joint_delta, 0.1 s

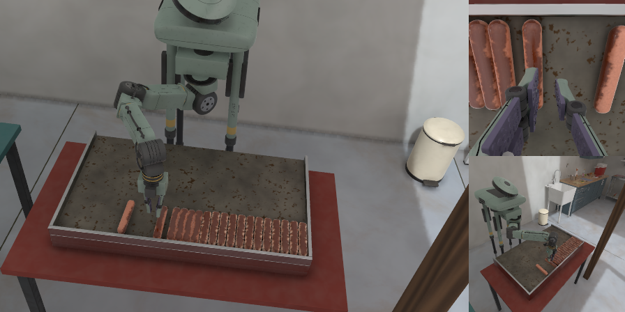R joints 46 114 -88 74 113 -98 30, 804 -65 81, 0 0 -100, 0 -100 0, 18. Torso joints 569. Base. Camera 1820 175 1284, -74 0 -68, -8 99 9

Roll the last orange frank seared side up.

R526499502461493483442482 B500500500
